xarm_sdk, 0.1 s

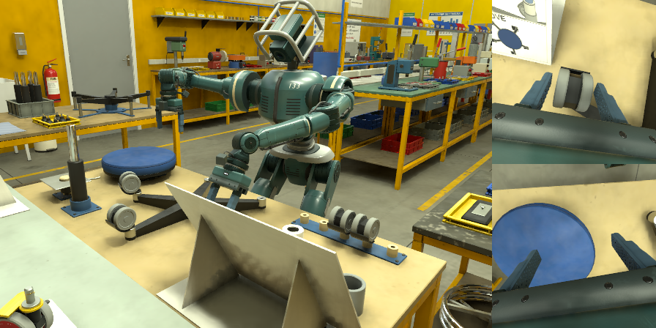R 342 -398 209, 0 0 -100, 0 100 0, 110. L 737 147 111, 54 -9 -84, -17 -98 -1, 66. Base. Camera 1502 742 556, -80 -52 -30, -55 84 1
right.set_servo_cartesian([341.9, -398.4, 209.5, -180.0, 0.0, 179.9])
right.set_gripper_position(850)
left.set_servo_cartesian([737.5, 147.3, 111.1, -179.6, -33.1, -10.2])
left.set_gripper_position(510)
base.move(0.0, 0.0, 0.0)

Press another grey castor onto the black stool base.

right.set_servo_cartesian([341.8, -398.5, 209.5, -180.0, 0.0, 179.9])
left.set_servo_cartesian([734.4, 147.6, 163.2, -179.8, -32.6, -10.1])
left.set_gripper_position(448)
base.move(-0.1, 0.0, 0.0)
